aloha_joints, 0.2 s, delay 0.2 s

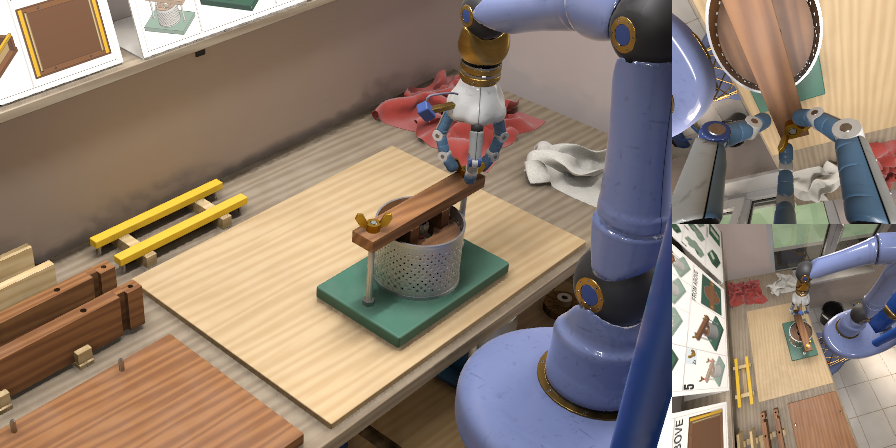R joints 15 0 -7 115 0 66 30, 378 -128 196, 0 0 -100, 62 -79 0, 36, tips 0 -25 146, 23 6 146, -23 16 147. Torso joints 430. Base. Camera -342 1075 1020, 52 -64 -56, -76 -65 3
[0.266, -0.008, -0.115, 2.005, -0.003, 1.148, 0.525, 0.25, 0.000, -0.025, 0.146, 0.023, 0.006, 0.146, -0.023, 0.016, 0.147, 0.430, 0.000, 0.000, 0.000]

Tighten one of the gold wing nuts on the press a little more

[0.268, -0.003, -0.116, 2.000, 0.005, 1.147, 0.683, 0.24, 0.000, -0.025, 0.146, 0.021, 0.022, 0.147, -0.019, 0.005, 0.144, 0.430, 0.000, 0.000, 0.000]
